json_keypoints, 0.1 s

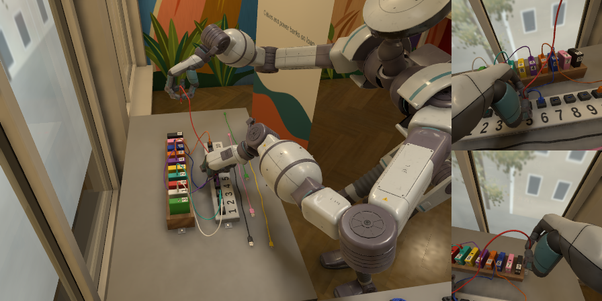R 806 -196 242, 12 36 -93, 98 -16 7, 0, tips 22 47 134, 27 67 137, 9 56 79. L 707 18 55, 12 -35 -93, -98 -16 -7, 0, tips 24 -45 133, 28 -67 136, 9 -56 78. Base. Camera 811 942 880, -12 -78 -61, -99 15 0
{"right": {"points": [791.6, -238.9, 352.6, 796.2, -194.1, 241.0, 815.9, -197.3, 242.3], "thumb": [22.4, 47.5, 133.6], "index": [27.3, 67.4, 136.6], "middle": [8.9, 55.9, 78.6]}, "left": {"points": [692.6, 60.3, 166.0, 697.1, 16.7, 53.9, 716.8, 20.0, 55.2], "thumb": [24.4, -45.1, 133.2], "index": [27.8, -67.2, 135.7], "middle": [8.8, -56.1, 77.8]}, "base": [0.0, 0.0, 0.000]}

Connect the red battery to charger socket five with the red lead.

{"right": {"points": [792.3, -238.7, 352.2, 796.7, -193.9, 240.5, 816.6, -197.1, 241.8], "thumb": [27.6, 70.9, 118.4], "index": [33.2, 43.3, 119.3], "middle": [8.9, 56.0, 78.5]}, "left": {"points": [693.4, 60.4, 157.7, 697.6, 16.5, 45.6, 717.3, 19.8, 46.8], "thumb": [28.4, -70.6, 117.7], "index": [32.7, -43.2, 118.7], "middle": [8.8, -56.2, 78.3]}, "base": [0.0, -0.1, 0.000]}
